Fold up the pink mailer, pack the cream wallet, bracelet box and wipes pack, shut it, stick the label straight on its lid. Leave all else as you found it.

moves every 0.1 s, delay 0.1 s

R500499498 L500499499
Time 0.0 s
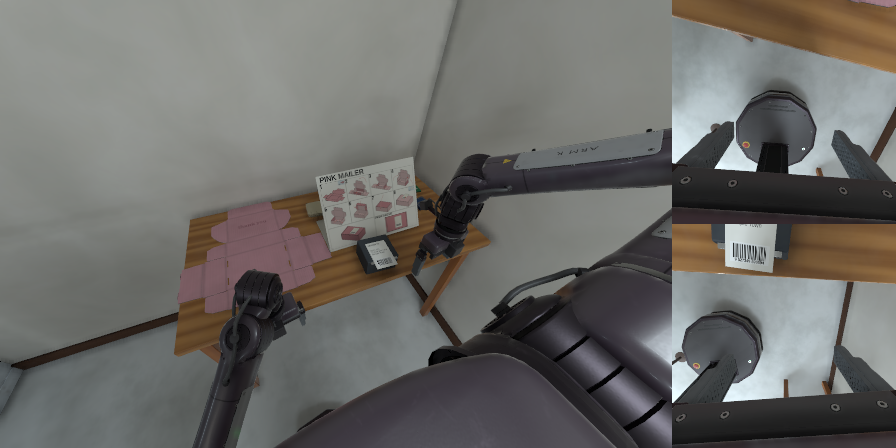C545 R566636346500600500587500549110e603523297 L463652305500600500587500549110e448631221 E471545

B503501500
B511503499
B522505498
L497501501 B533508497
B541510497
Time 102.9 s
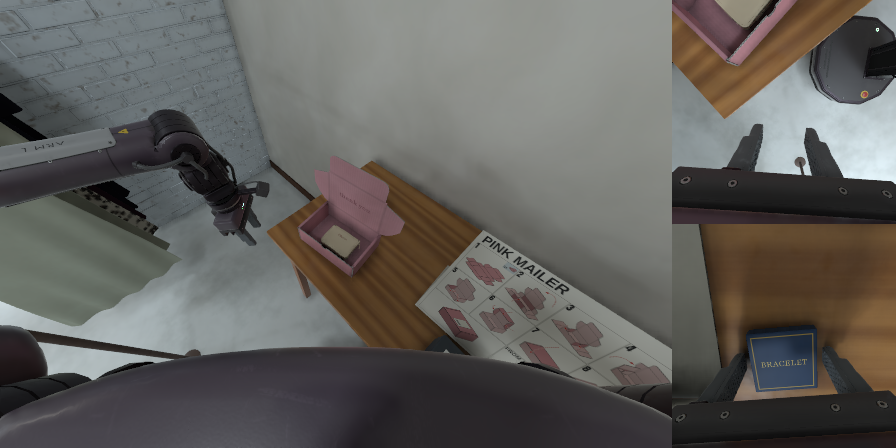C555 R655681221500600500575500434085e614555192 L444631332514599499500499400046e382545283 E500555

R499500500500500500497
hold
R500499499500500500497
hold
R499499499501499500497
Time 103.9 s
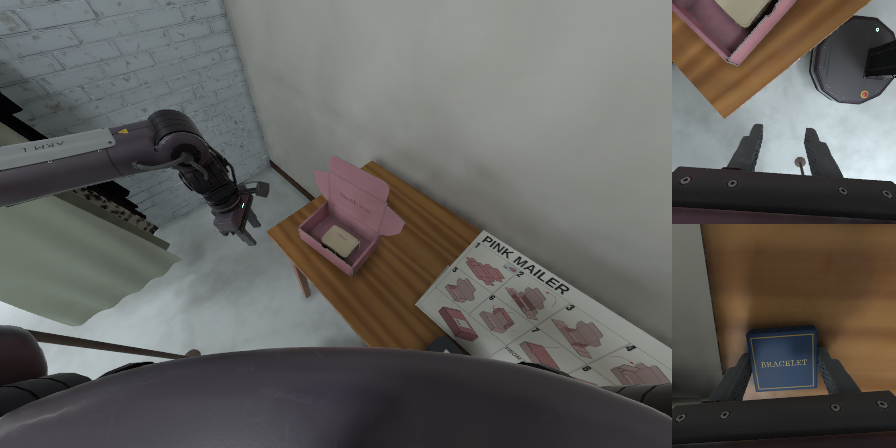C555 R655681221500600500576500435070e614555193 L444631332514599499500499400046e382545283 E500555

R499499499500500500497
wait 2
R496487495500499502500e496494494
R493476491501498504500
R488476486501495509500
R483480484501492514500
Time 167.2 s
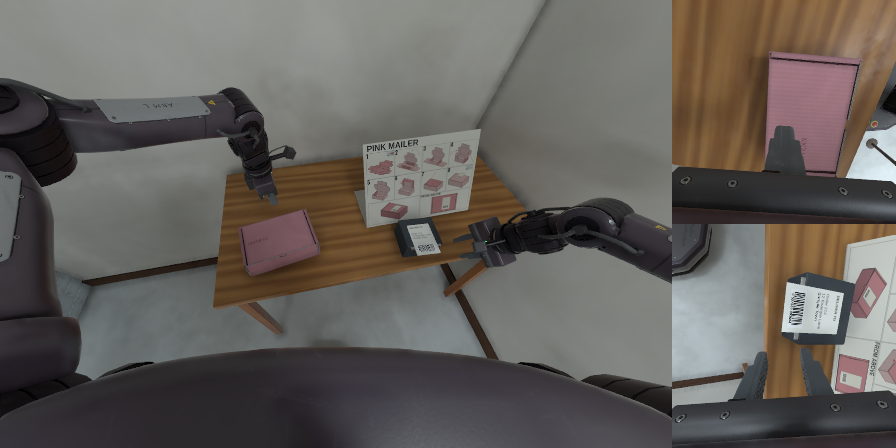C555 R586646330480591535469460586036e629556241 L451636364505600502534500406000e409539304 E500555

hold
hold
hold
hold
hold
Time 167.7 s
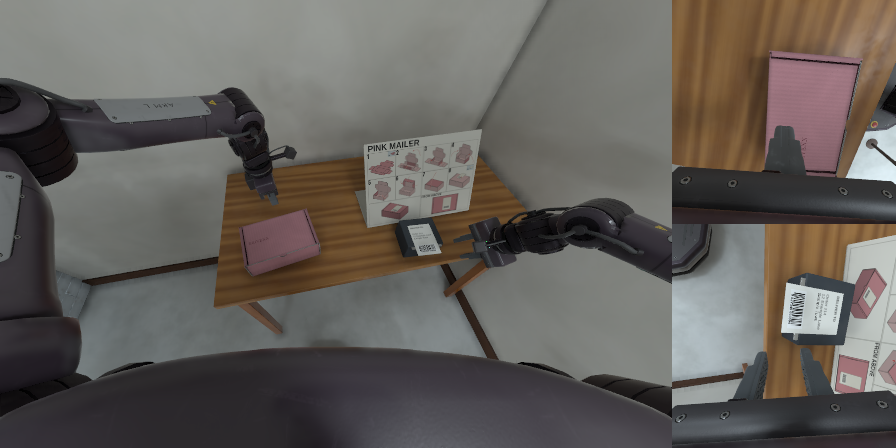C555 R587646330480592535469460586036e629556241 L451636364505600502534500406000e409539304 E500555

R498498499505494502500
R497497499510487504500
R497497498511485505500
R497497498511485505500
R497497498512485505500
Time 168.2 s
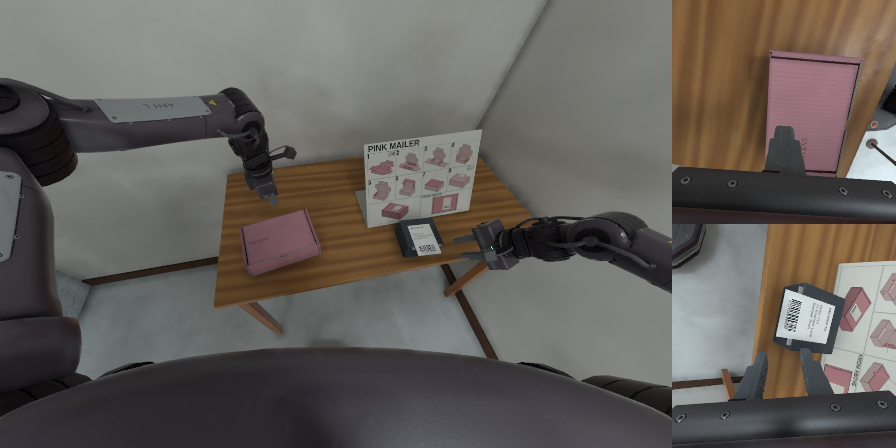C555 R586645330469586541459449576036e629557235 L451636364505600502534500406000e409539304 E500555

R497497498511486505500
R498498498507492503500 L499500499
hold
R498498499500500500500
hold
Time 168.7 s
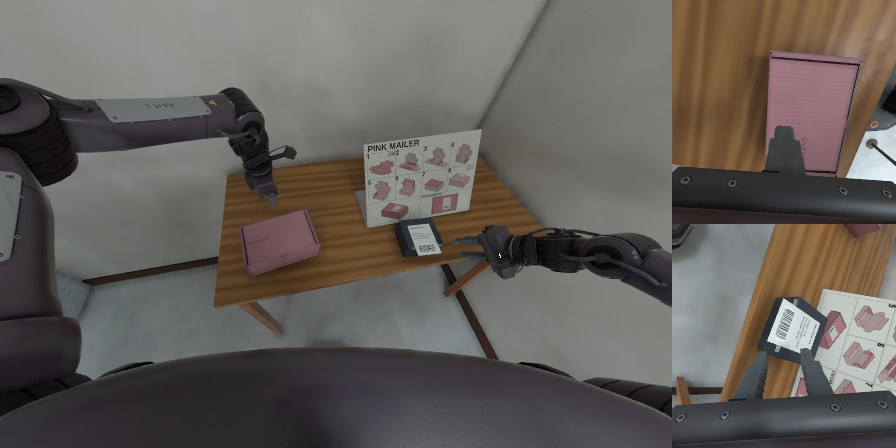C555 R585644329456577546450436558036e629558230 L451636364505600502534500406000e409539304 E500555

R499499499
R499501499501500501497
R497509500508500508497
R496516500516500514500e502496506
R497517499518501515500e502495516
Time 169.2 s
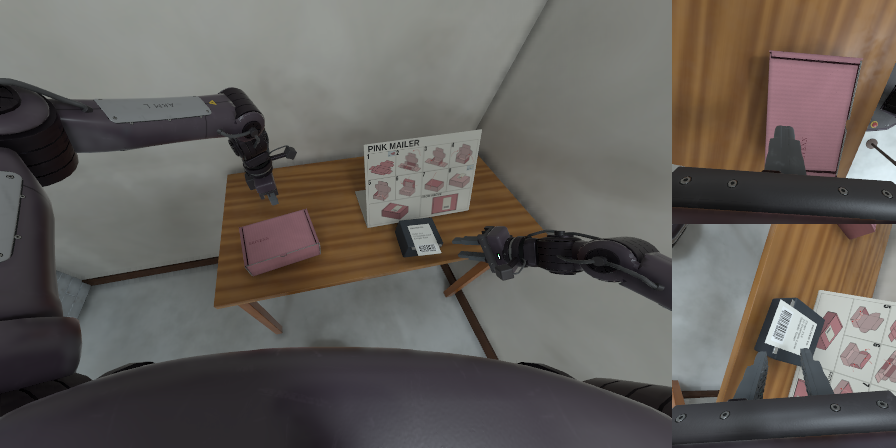C555 R584646330452572549453431555035e629558229 L451636364505600502534500406000e410539304 E500555

R497516499516501514500
R498515499516501514500
R498514499515501513500e496516547
R498512498514500512500e492528547
R496512498515500513500e485545545
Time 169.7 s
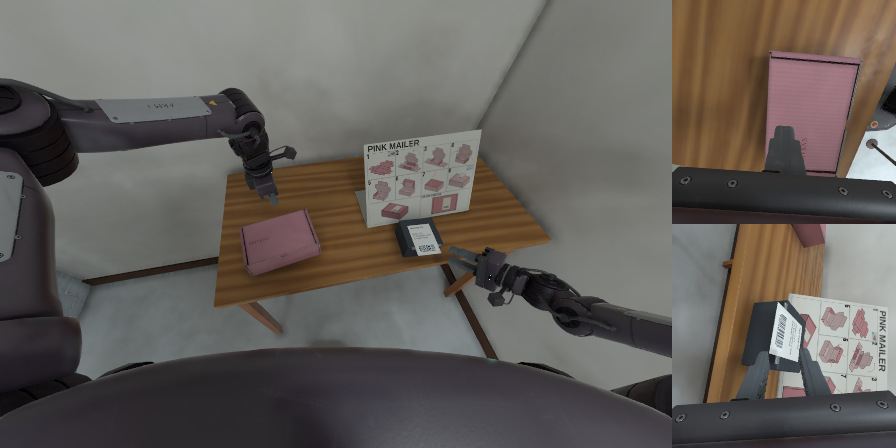C555 R584655330438540567476408531033e629560245 L451636364505600502534500406000e409539304 E500555

R496511499517501514500
R494511499515501514497
R489507505510501510500
R485503512505501504500e487525504
R484501517e494511501
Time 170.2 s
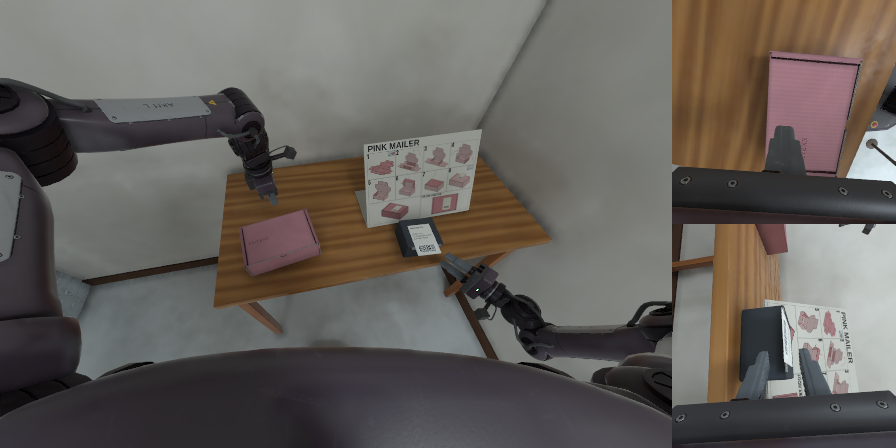C555 R581662330432507573498400508033e618586260 L451636364505600502534500406000e409539304 E500555

R485500515501500500500e497505501
R490499508500500500497
R497499502
R500498500500501500497
hold
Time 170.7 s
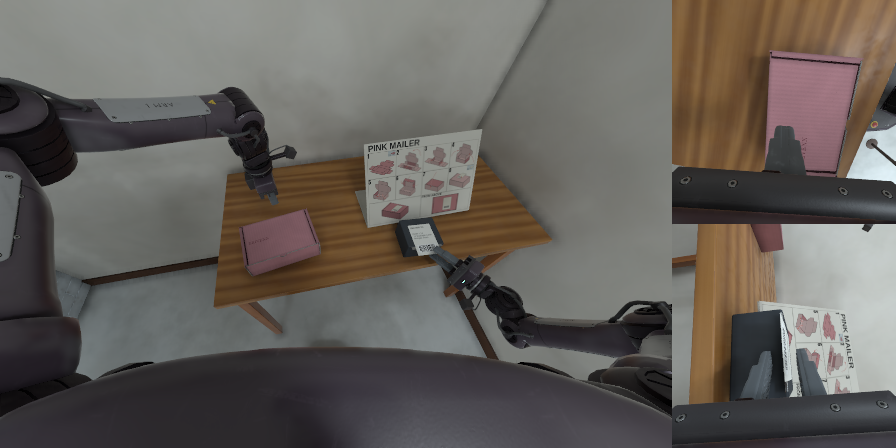C555 R575662336432505573499400506027e617589261 L451636364505600502534500406000e410538304 E500555

R499499499500500500497
hold
R499499499500500500497
hold
R499499499501500500497
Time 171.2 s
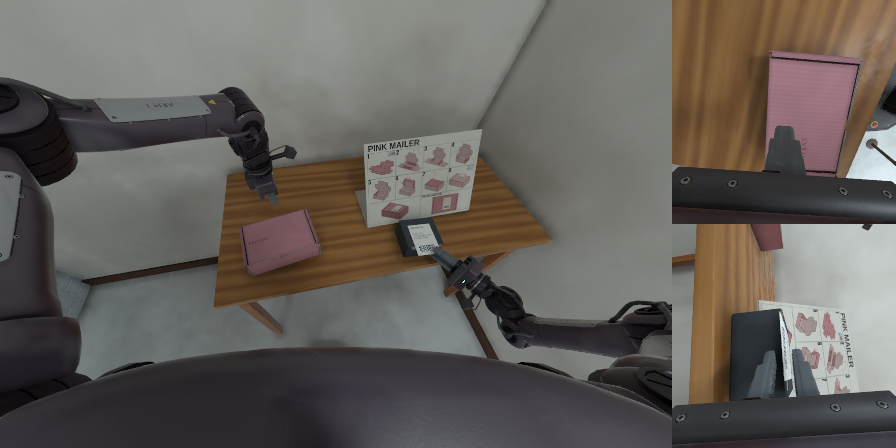C555 R575662337433505574499400506018e617589261 L451636364505600502534500406000e409538304 E500555

hold
R499499499500500499497
hold
R499499499500500500497
hold
